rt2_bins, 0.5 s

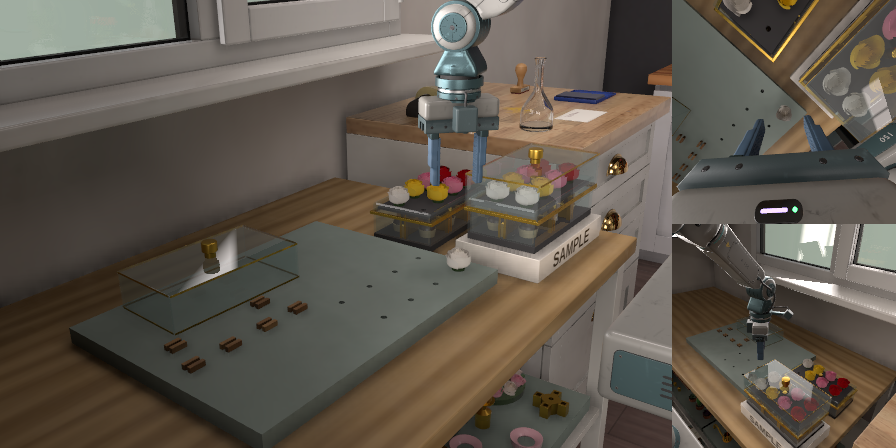R 463 39 167, 1 0 -100, -70 -72 -1, 56. Base. Camera -43 949 480, 59 -72 -35, -78 -62 -4

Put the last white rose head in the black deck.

0 114 145 81 128 128 128 126 128 128 128
